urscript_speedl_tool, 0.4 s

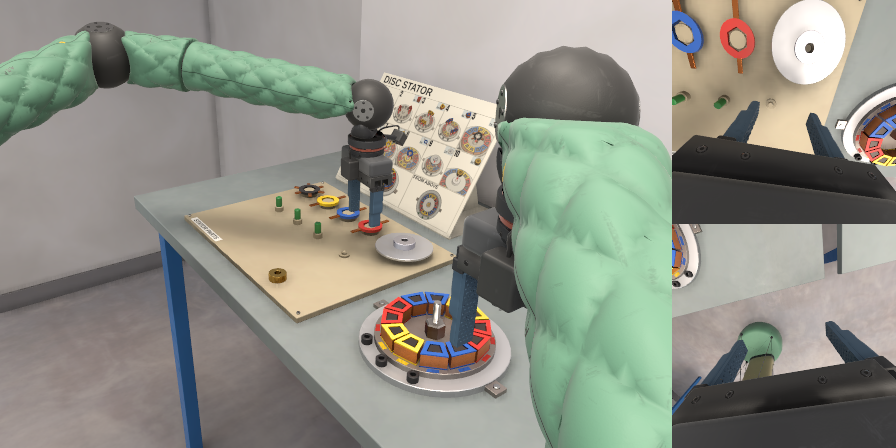R 151 313 382, 0 100 0, 57 0 -82, 110. L 61 478 1032, 0 100 0, 47 0 -88, 66. Camera 1437, 1 44 90, 100 -2 0

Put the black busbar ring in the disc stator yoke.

speedl(in_tool([0.000, 0.001, 0.000, 0.00, 0.00, 0.00]), a=5) # right
rq_move(0) # right
speedl(in_tool([0.037, -0.286, 0.000, 0.00, 0.00, -0.12]), a=5) # left
rq_move(101) # left
